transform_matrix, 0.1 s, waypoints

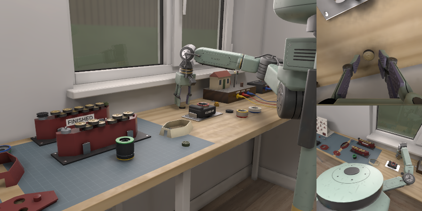R 841 -29 818, 19 -3 -98, 14 99 0, 46. Base. Camera -202 725 1113, 84 -49 -24, -51 -86 0
matrix: -0.971 0.141 0.191 0.841 0.138 0.990 -0.028 -0.029 -0.193 -0.001 -0.981 0.818; gripper: 0.046
base: 0.000 0.000 0.000

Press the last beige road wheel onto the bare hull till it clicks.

matrix: -0.971 0.144 0.192 0.841 0.141 0.990 -0.028 -0.032 -0.194 0.000 -0.981 0.802; gripper: 0.006
